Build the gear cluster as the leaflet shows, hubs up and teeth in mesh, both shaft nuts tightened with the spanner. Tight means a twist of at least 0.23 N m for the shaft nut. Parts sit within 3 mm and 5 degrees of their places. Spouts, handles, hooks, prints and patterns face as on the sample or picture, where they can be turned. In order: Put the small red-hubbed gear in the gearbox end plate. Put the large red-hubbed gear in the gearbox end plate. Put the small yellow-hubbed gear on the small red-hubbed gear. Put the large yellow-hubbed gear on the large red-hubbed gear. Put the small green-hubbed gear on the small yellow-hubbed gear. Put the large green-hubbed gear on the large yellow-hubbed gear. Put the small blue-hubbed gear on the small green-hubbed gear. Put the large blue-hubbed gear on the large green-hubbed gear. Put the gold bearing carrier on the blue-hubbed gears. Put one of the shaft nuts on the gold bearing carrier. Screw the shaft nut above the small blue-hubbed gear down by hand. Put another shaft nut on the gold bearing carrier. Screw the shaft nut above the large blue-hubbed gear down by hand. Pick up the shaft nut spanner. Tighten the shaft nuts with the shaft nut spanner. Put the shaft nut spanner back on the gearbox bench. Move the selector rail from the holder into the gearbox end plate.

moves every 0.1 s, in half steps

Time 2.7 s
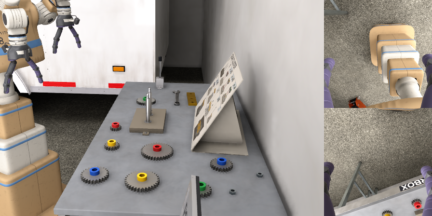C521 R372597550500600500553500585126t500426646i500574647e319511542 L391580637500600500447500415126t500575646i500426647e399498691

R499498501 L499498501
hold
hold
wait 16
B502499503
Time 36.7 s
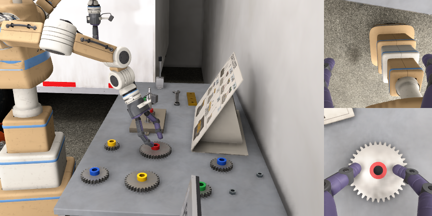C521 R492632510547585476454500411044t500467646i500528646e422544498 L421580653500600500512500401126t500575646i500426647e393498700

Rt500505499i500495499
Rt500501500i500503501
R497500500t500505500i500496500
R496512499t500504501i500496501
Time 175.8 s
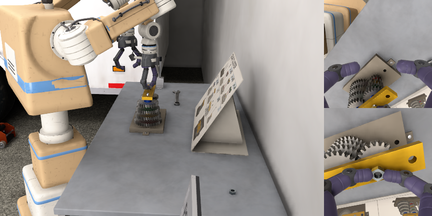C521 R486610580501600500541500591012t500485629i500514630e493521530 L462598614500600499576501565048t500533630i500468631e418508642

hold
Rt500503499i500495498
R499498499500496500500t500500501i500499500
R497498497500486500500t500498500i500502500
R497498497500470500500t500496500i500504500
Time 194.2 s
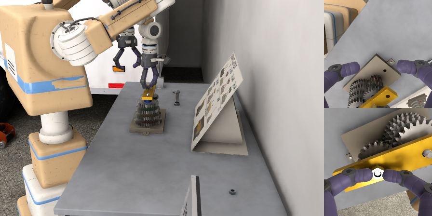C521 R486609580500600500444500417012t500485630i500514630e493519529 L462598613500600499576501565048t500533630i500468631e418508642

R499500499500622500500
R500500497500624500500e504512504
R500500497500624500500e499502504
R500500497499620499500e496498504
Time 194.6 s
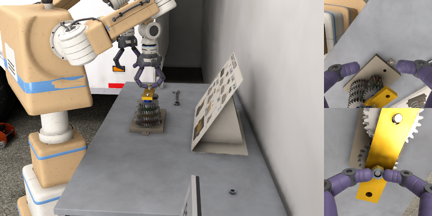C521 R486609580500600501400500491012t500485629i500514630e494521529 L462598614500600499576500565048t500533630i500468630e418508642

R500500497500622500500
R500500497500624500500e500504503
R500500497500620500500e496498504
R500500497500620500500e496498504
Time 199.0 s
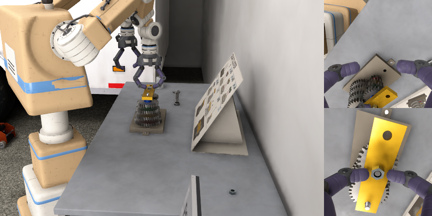C521 R486610580500600499599500514022t500480630i500519630e483508531 L462598614500600499576501565048t500533630i500468631e418508642

hold
Rt500505500i500495500
hold
Rt500504500i500495500
R499496499500502500500t500498500i500495500
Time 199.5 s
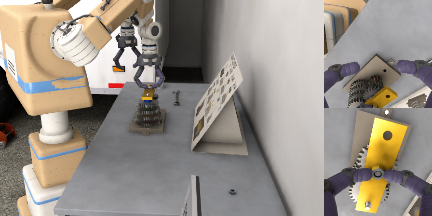C521 R486610580500600499599500513014t500484631i500515631e483508531 L462598614500600499576501565048t500533630i500468631e418508642

R500496497500506500500t500499499i500498499
R499498499500514500500t500503498i500495497
R497498497500528500500t500506497i500492495
R497498497500564500500i500492495
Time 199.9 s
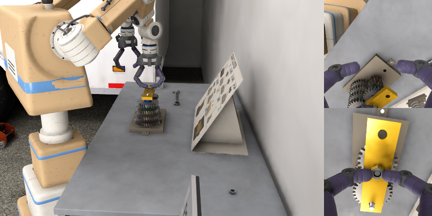C521 R486610580500600499600500497012t500485629i500513630e484509531 L462598614500600499576501565048t500533630i500468631e418508642

R497498497500600500500t500506498i500491496
R499500499500618500500
R499500499501622499500
R499500499501622499500t500505497
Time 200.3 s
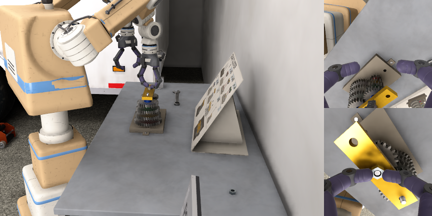C521 R486610580500600500565500424011t500485630i500513630e488513530 L462598613500600499576500565048t500533630i500468631e418508642

R499500499500622500500i500490495
R499500499500624500500
R500500500500622500500
R500500500500622500500
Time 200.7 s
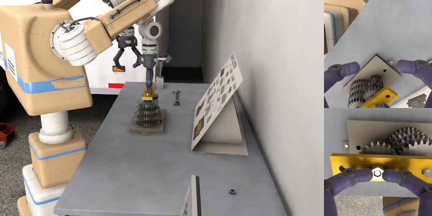C521 R486610580499600500481500402011t500485629i500513630e492518529 L462598613500600499576500565048t500533630i500468631e418508642

R500500500500622500500
R501500499500620500500e509520503
R501500499500622500500e500504503
R501500499500622500500
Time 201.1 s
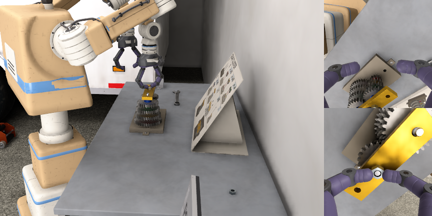C521 R486610580500600500413500451011t500485629i500513630e494521529 L462598614500600499576501565048t500533630i500468630e418508642

R501500499500622500500e500504503
R501500499500622500500e497500503
R500500497499620499500e496500504
R500500497500622500500e497498503
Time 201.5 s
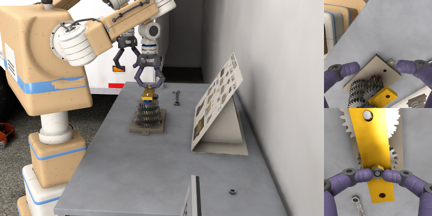C521 R486610580500600500407500536011t500485629i500513630e494521529 L462598614500600499576501565048t500533630i500468631e418508642

R500500497500622500500
R500500497500624500500e500502503
R500500497500622500500e499500501
R500500497500624500500e497498503
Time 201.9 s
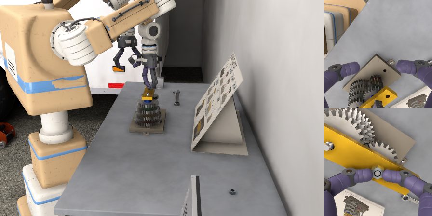C521 R486610580500600500470500595011t500485629i500513630e494521529 L462598614500600499576501565048t500533630i500468631e418508642

R500500497500622500500
R500500497500620500500e500504503
R498500496500612500500
R498500496500570500500
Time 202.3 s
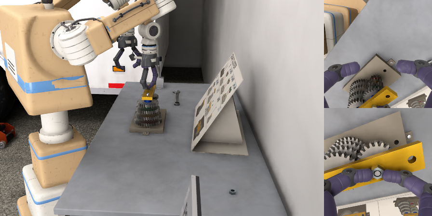C521 R486610580500600500549500587011t500485629i500513630e494522530 L462598614500600499576501565048t500533630i500468630e418508642

R498500496500528500500
hold
hold
R498500496500496500500t500504499i500493497
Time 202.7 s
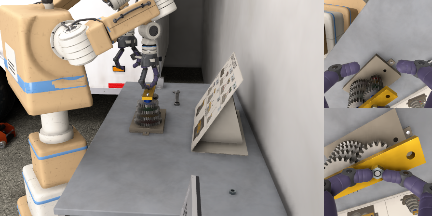C521 R486610580500600500554500584011t500485629i500513630e494523530 L462598614500600499576501565048t500533630i500468630e418508642

R498500496500494500500t500501499i500497499
R498500496500484500500t500499500i500501500
R498500496500470500500t500496500i500503500e494490500
R497500497500434500500t500495500i500505500
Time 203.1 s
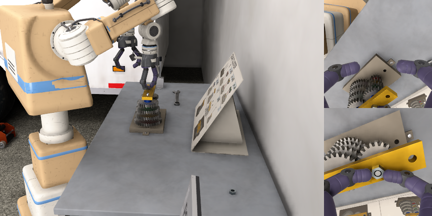C521 R486610580500600499540500592016t500483629i500515630e494522529 L462598614500600499576501565048t500533630i500468631e418508642

R497498497500400500500
R499498499500382500500t500499500i500502500
R499496499500380500500e487478502
R499498499500378500500i500501501
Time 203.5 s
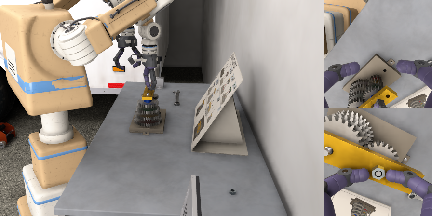C521 R486610580500600500458500591021t500480629i500518630e492518530 L462598614500600499576501565048t500533630i500468631e418508642

R499498499500378500500t500500501
R499498499500380500500e483480503
R497496497500378500500i500501500
R499496499500380500500
